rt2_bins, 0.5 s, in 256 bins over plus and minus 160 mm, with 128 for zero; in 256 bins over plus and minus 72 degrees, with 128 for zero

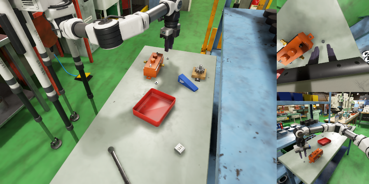R 744 138 70, 0 -1 -100, 47 88 -1, 26. Base. Camera 820 -701 536, -21 69 -69, 96 26 -4

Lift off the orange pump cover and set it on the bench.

0 101 77 148 128 127 58 88 128 128 128
